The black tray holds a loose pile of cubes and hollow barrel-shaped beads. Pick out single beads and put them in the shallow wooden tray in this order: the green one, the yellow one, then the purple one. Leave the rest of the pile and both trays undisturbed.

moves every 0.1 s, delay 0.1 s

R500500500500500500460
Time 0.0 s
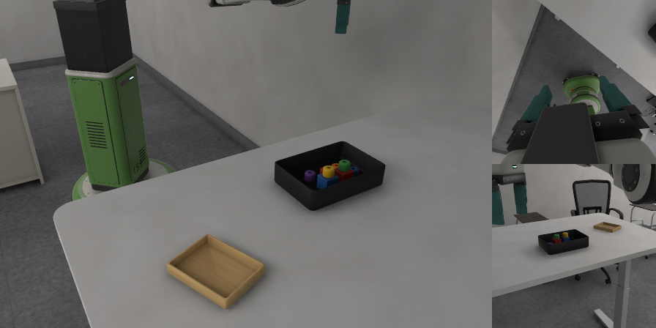C530 R566570554500600500475500403094e523529486

R499501494500501500460e491495497
R497504483499503500460e479489494
R496507473498507499500e469491490
R496509467497513498460e467497490
R495509464497517498465
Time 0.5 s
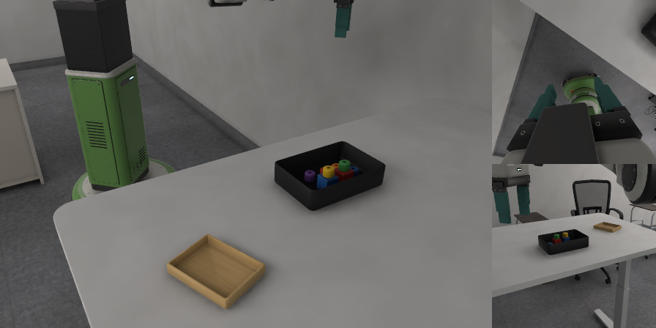C530 R565572545501600498465498406066e512526483

R495508464496518498500
R495509464496518497500
R495509465496518497500
R495508465496518498500
R495508465495519498500
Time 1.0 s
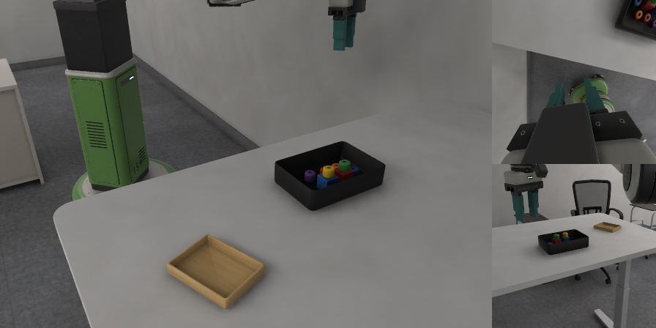C530 R563577526504599490437495422040e497527480

R495509464495519498500
R495509464496518497500
R495508465496518497500
R495508465496518498500
R495508465496518498500
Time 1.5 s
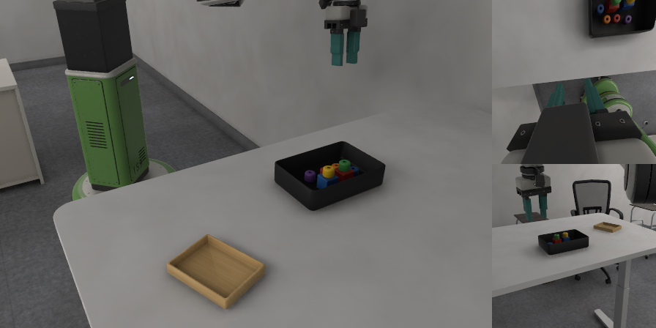C530 R560582507503598482415493448040e486528479

R495509465496518498500
R494509465495519497500
R494508465495519497500
R494508465496518498500
R495509465496518498500
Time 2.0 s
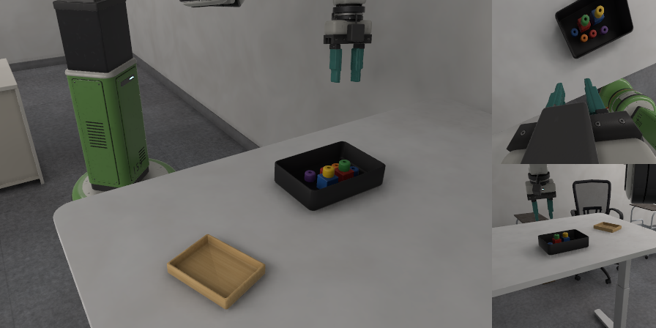C530 R558586491501597475403494476040e480529479

R494510465496518498500
R494510466496518497500
R494511466496518497500
R494512466495518498500e498509499
R495513469496514498500
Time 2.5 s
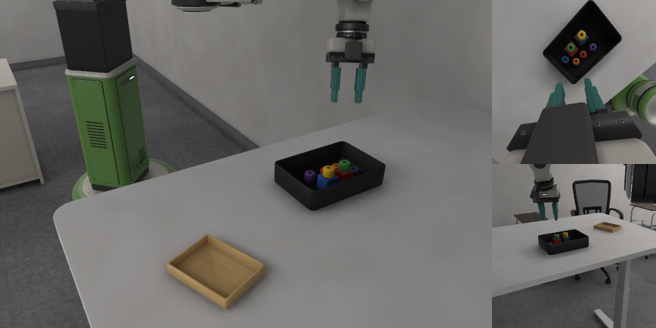C530 R555591473495595469400498509040e476531479

R496514474498509499500
R496513480499505499500
R498511487499502500500
R499508494
R500504498
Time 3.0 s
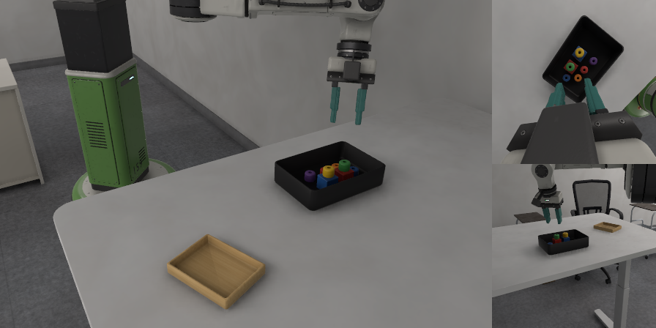C530 R553598462492594467402500521040e475536479

hold
hold
R500499500
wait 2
R500501499
R500506497
R500513493
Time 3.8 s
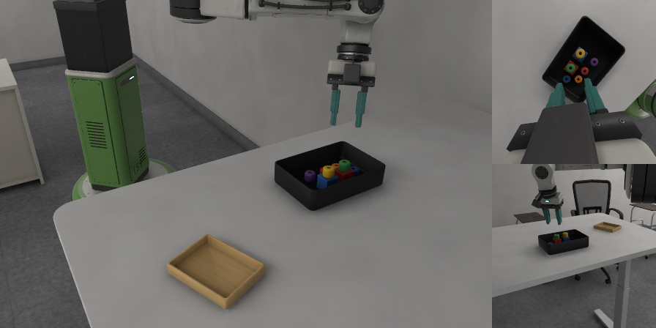C530 R553600461492594467402500521040e476537479

R500521490
R500525488
R500525487500500499500
R500523488
R499521490
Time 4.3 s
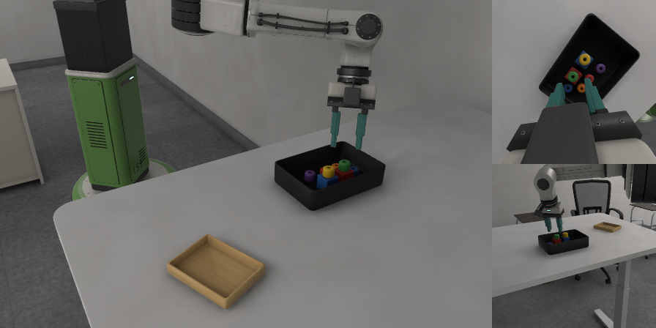C530 R553612455493594467402500521040e476543478

R500517493
R499513495
R500508497
R500504498
hold
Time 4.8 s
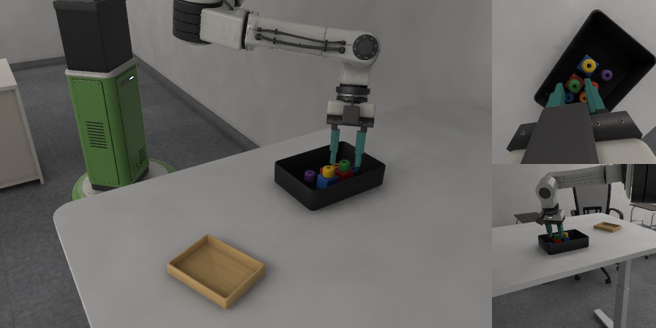C530 R553618452493594467402500521040e477546478

R499501500
hold
hold
hold
R500499500500500500473
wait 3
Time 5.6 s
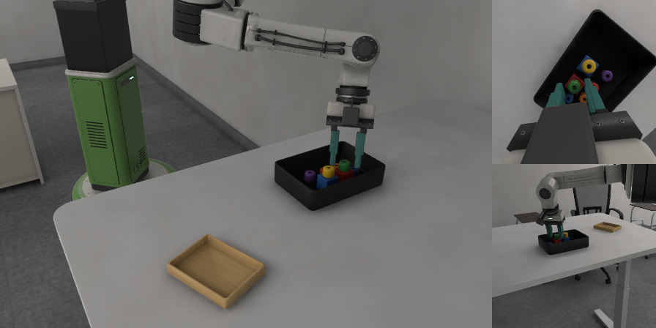C530 R553618452493594467402500521039e477547478

hold
hold
hold
hold
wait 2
R500488501e498496500
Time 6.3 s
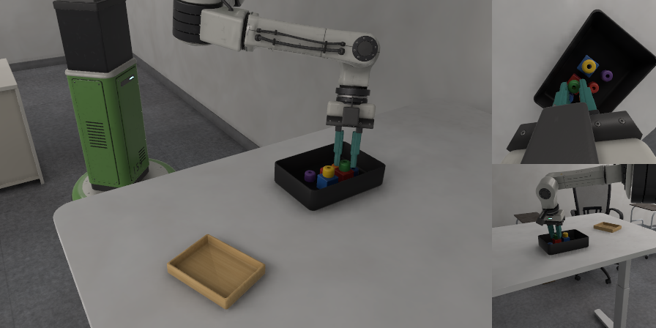C530 R553618452493594467402500521023e477547478

R498477499e495491500
R488473488500501500500
R475478477
R465487468499502500500
R460496463499503501500
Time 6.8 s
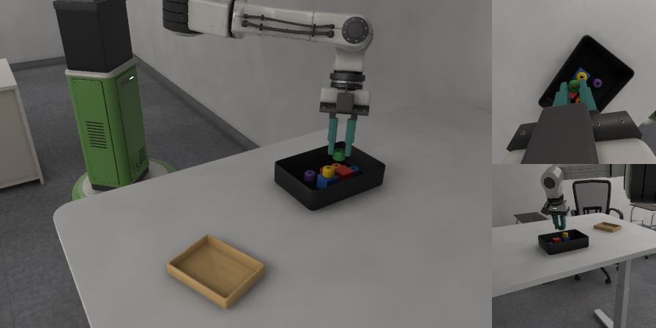C530 R545608444493594466403501523023e469541479

R459501461499504501500
R458502461499504500500
R458502461498503500500
R458503461498503501500e482507505
R459502461499503501500
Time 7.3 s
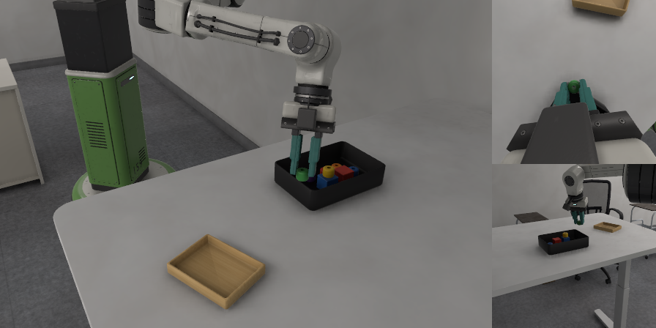C530 R525608426490593465404500528023e459541482

R458503461499503500500
R458502461499503500500
R458503462499503500500
R459502462498503501500
R459502462498503501500
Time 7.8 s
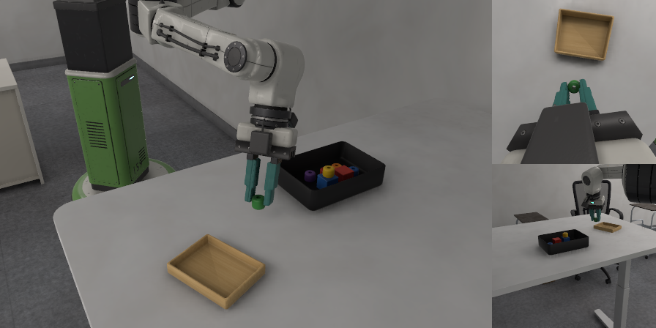C530 R504610405487593465406500534023e454544484

R463503465499503501500
R467505468499503500500
R473506474
R479508479499501500500
R486509486
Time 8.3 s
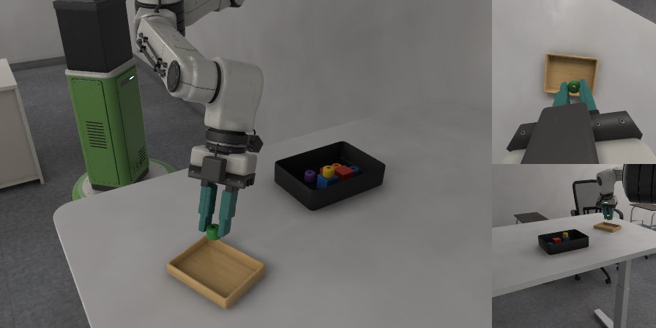C530 R485613388485592464407500538023e458548482

R493508491
R497505496
R499502498
hold
hold
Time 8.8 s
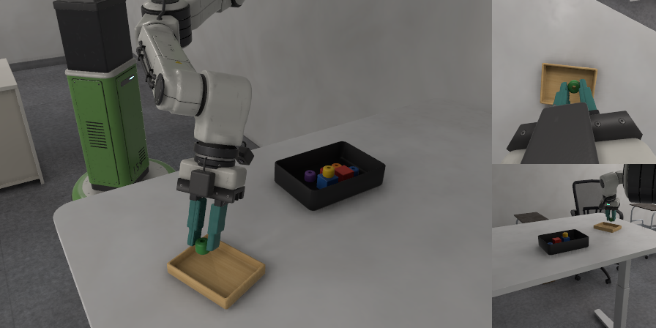C530 R483616385485592464407500538023e461550482

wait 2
R500507500501500500500
R499514500503500499500
R499518500503500498500
R499516500503500498500
R499514500
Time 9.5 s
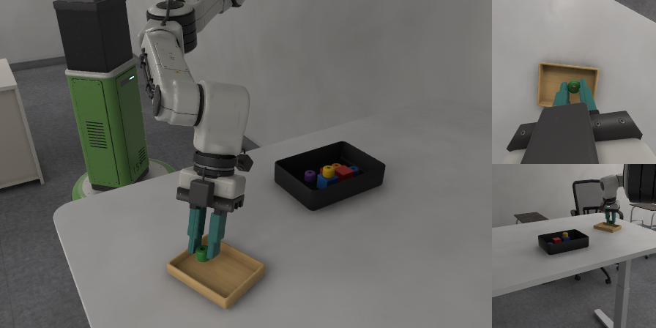C530 R483621385487594467407500538023e464554481

R500511500
R499508500
R500506500
hold
hold
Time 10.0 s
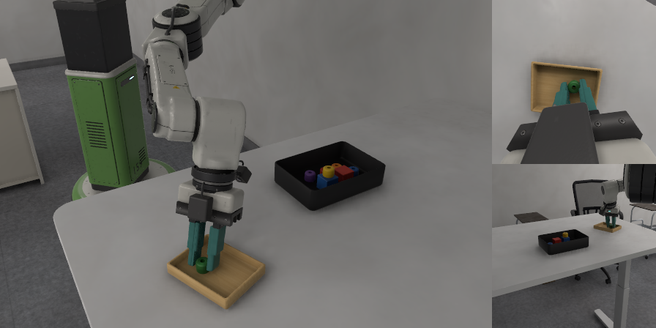C530 R483626385487594468407500538023e466556481

R500501500500500500513
hold
hold
hold
hold
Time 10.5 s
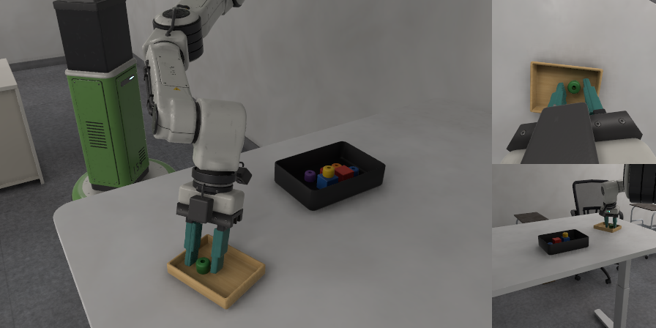C530 R483626385487594468407500538036e466556481

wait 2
R500488501
R501476502
R505463505500498500500
R511459511500494500500
R519461520500490500500
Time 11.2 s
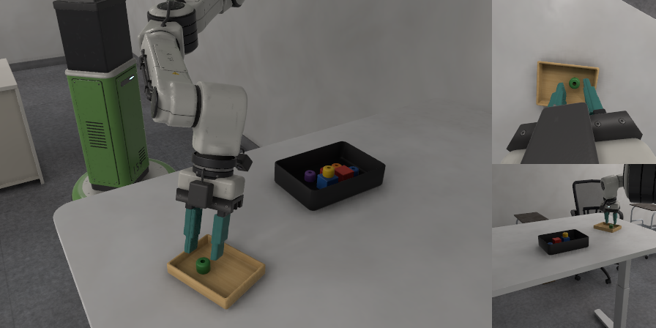C530 R484618386487594468407500537036e463551481

R526469529501487500500
R533481536501486500500e475490509
R537491540500486500500e478497509
R538497542500485500500
R539498542501485500500
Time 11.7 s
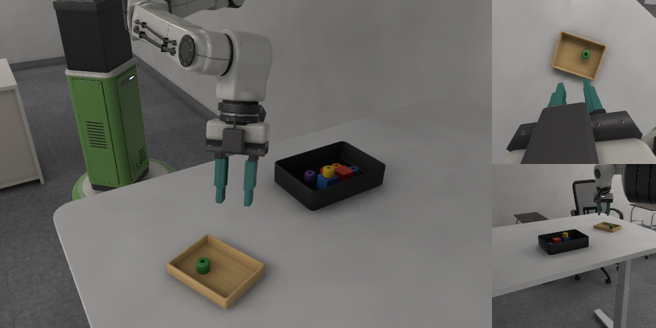C530 R500604403495594465401500513036e448543486

R538500542501486500500
R539500542501486500500
R538499542501485499500
R538498542501485499500
R538498542500486500500
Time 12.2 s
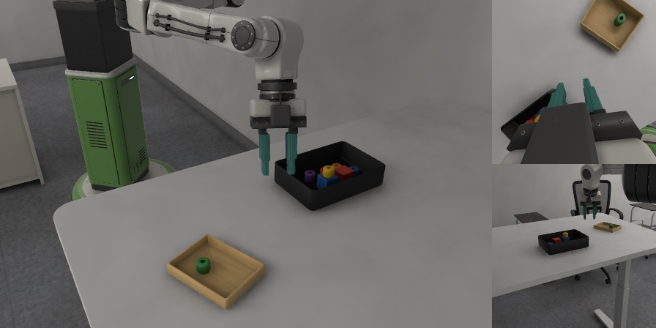C530 R519604425504594466401500487036e446542487

R537499541500486500500e508499496
R534500537501487500500e510504495
R530501533501489500500e511502495
R526502527500492500500e513501494
R521503521
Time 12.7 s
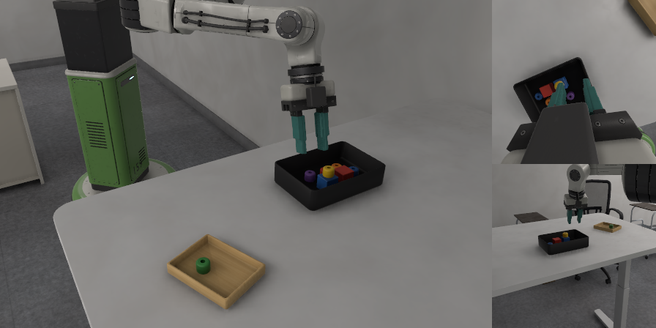C530 R535603443511594468406499467036e450542485

R515505514500498500500
R510506508
R505505504
R502502501
hold
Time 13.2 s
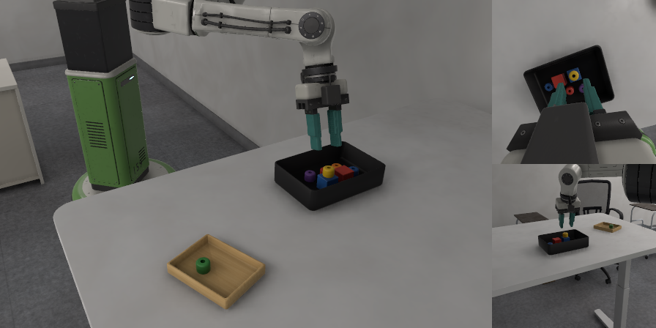C530 R542606450512594468407499463036e454543483

hold
R500500500
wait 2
R500509497
R501519495501500499500
R502524494
R502522493
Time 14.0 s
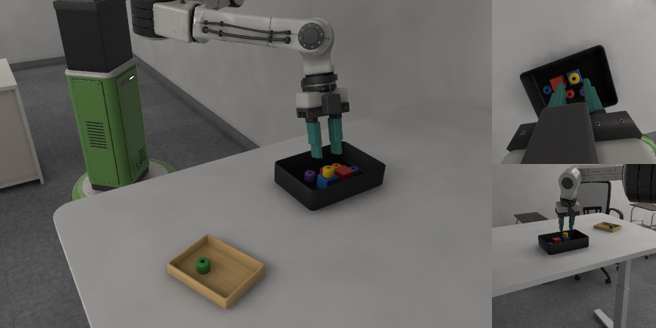C530 R543611449513594469407500463036e455545483

R503518494
R502513496
R501506498
R500502499
hold
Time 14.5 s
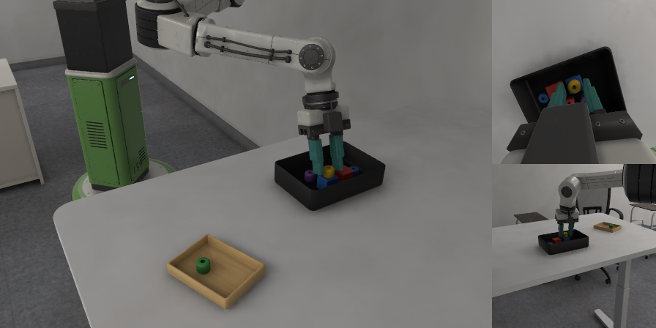C530 R544618446513594469407500463036e457550483

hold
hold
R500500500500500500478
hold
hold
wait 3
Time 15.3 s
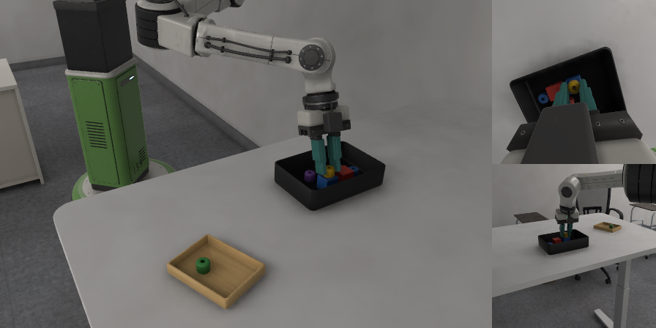C530 R544618446513594469407500463022e457550483

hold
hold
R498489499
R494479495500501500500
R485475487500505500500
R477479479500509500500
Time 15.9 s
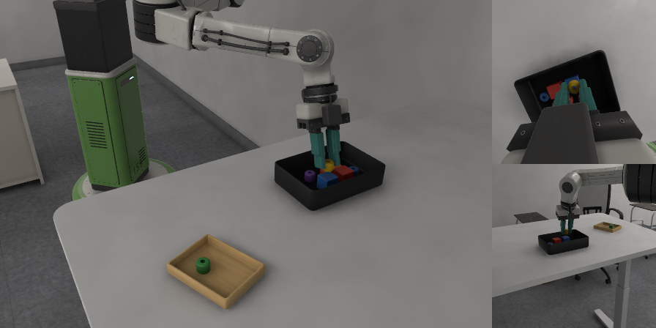C530 R541612444512594469406500465023e455546483

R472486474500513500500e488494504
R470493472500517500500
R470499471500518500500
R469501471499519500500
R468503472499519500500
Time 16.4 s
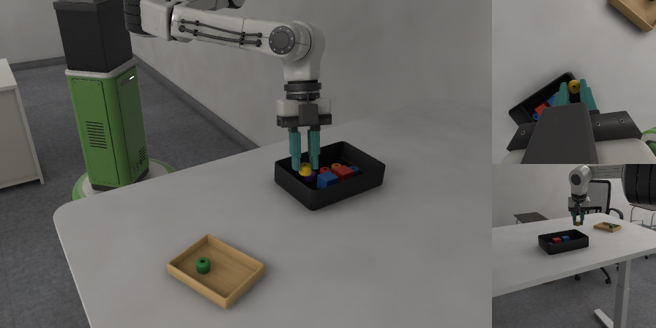C530 R528608431504594467401501490024e451544485

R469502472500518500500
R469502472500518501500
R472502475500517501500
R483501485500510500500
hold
